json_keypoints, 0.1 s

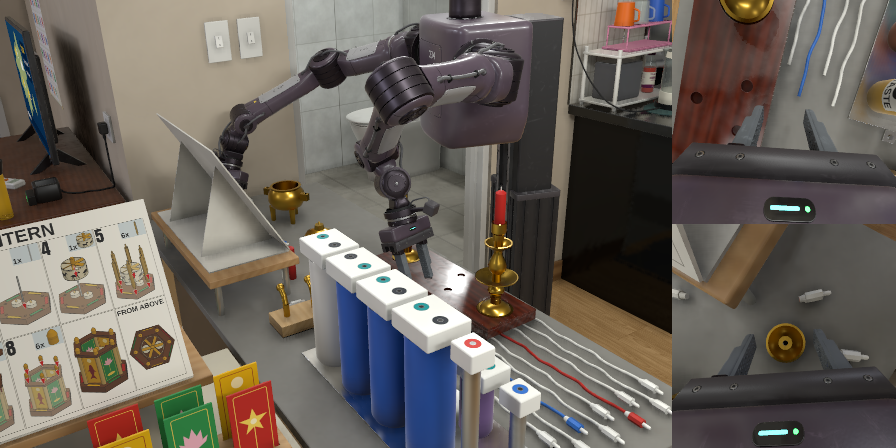R 652 -357 37, 28 41 -87, 82 -57 0, 72. L 242 255 73, -17 30 -94, 86 51 0, 50. Base. Camera 590 1446 733, -14 -91 -39, -98 17 -5
{"right": {"points": [618.2, -405.7, 140.7, 614.7, -330.4, 36.7, 689.9, -382.7, 36.6]}, "left": {"points": [262.6, 219.7, 185.8, 271.8, 272.8, 73.1, 211.5, 237.5, 73.1]}, "base": [0.0, 0.0, 0.000]}

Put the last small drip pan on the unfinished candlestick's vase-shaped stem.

{"right": {"points": [618.2, -406.1, 126.0, 631.9, -342.3, 22.0, 674.3, -371.8, 22.3]}, "left": {"points": [262.8, 219.7, 185.8, 272.0, 272.8, 73.0, 211.7, 237.5, 73.1]}}
